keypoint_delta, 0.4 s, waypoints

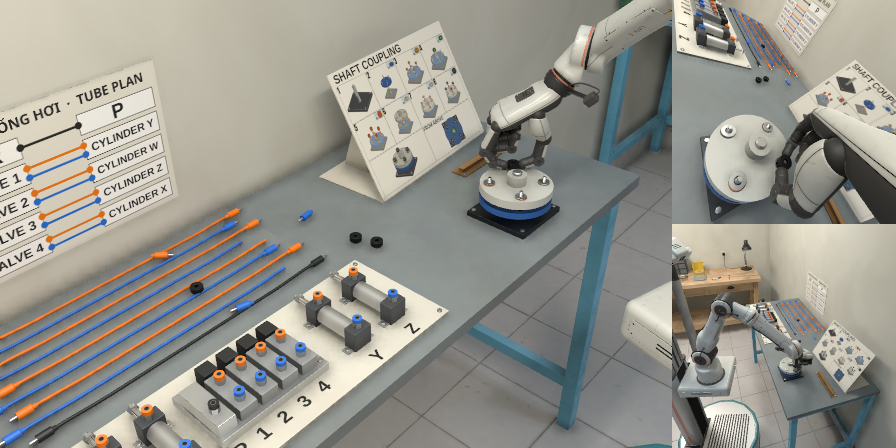R 342 805 1381, 0 100 0, -100 0 7, 9, tips 24 44 155, 26 85 156, 9 63 99, -14 59 88, -31 59 79. Base. Camera 880, -2 56 83, 100 4 0

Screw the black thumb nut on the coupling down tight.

R500501499507499499494499500t499496499i501505499m500500500r500500499l501500499 B500500500
